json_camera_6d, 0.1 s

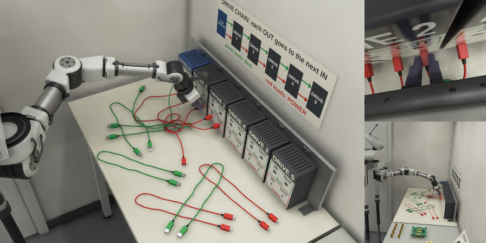R 64 -64 1544, 41 49 77, 48 60 -64, 14. Base. Camera 1053, 1 -74 -68
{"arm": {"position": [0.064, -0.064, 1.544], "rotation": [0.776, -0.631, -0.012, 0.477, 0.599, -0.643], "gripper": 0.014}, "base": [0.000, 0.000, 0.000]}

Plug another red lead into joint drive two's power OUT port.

{"arm": {"position": [0.065, -0.064, 1.544], "rotation": [0.778, -0.628, -0.015, 0.472, 0.600, -0.646], "gripper": 0.027}, "base": [0.000, 0.000, 0.000]}
